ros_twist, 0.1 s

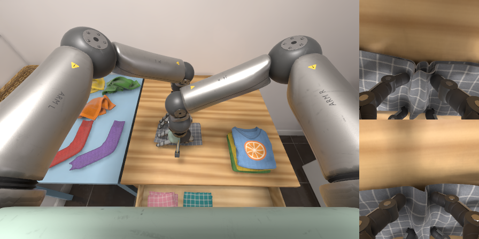R 443 0 818, 19 0 -98, 2 100 0, 31, tips 0 -26 144, 23 98 133, 0 22 146, -23 98 133. L 531 0 818, -19 1 -98, -1 -100 -1, 26, tips 0 24 144, 23 -96 135, 0 -20 146, -23 -98 133. Base. Head 0 54. Camera 127 -1 1439, 58 0 -81, 0 -100 0

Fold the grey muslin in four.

right_twist: {linear: {x: 0.000, y: 0.000, z: 0.000}, angular: {x: 0.00, y: 0.00, z: 0.00}}
right_gripper: {position: 0.031}
right_thumb: {thumb_x: 0.000, thumb_y: 0.000, thumb_z: 0.000}
right_index: {index_x: 0.000, index_y: 0.000, index_z: 0.000}
right_middle: {middle_x: 0.000, middle_y: 0.000, middle_z: 0.000}
right_ring: {ring_x: 0.000, ring_y: 0.000, ring_z: 0.000}
left_twist: {linear: {x: 0.000, y: 0.000, z: 0.000}, angular: {x: 0.00, y: 0.00, z: 0.00}}
left_gripper: {position: 0.048}
left_thumb: {thumb_x: 0.000, thumb_y: 0.075, thumb_z: 0.000}
left_index: {index_x: 0.000, index_y: -0.024, index_z: -0.017}
left_middle: {middle_x: 0.000, middle_y: -0.077, middle_z: 0.001}
left_ring: {ring_x: 0.000, ring_y: -0.016, ring_z: -0.011}
cmd_vel: {linear: {x: 0.000, y: 0.000}, angular: {z: 0.00}}
head: {pan: 0.00, tilt: 0.00}
